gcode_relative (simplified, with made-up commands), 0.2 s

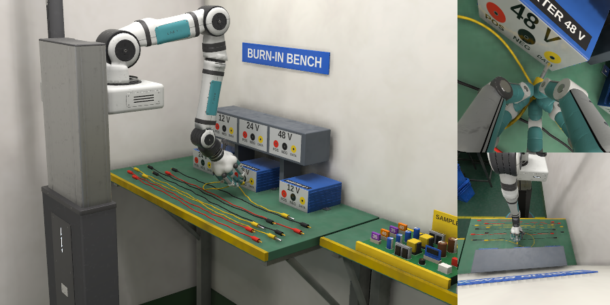R 534 -30 54, 65 1 -76, -22 -95 -20, 8, tips 0 -11 145, 10 -3 145, 6 9 145, -6 12 146, -11 -6 146. Base. Camera -895 -1759 752, 60 76 -25, 78 -62 1

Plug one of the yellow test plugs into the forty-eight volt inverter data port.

G91 G1 X7.3 Y-0.2 Z-0.3 A-0.2 B-0.6 C0.0 S0.0
